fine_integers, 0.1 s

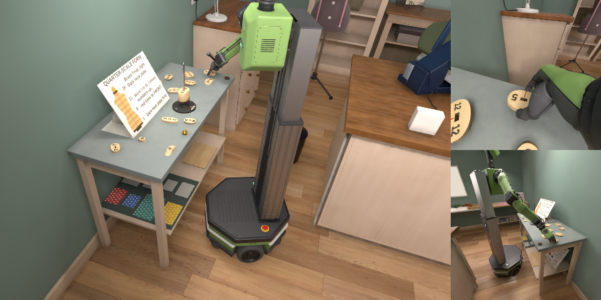R 198 -699 800, 44 -21 -87, -40 -92 1, 30, tips 15 14 124, 15 75 125, 6 44 70, -10 41 62. Base. Camera 379 1326 1811, -12 -76 -64, -99 11 6
19752,-69909,80040,28693,-5967,7452,3026,1520,1424,12441,1505,7512,12542,624,4388,6978,-985,4051,6160,0,0,0

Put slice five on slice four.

20452,-70470,82926,28020,-6122,7274,1526,1546,2725,12256,1618,6328,12353,625,4388,6678,-984,4051,5860,0,0,-1
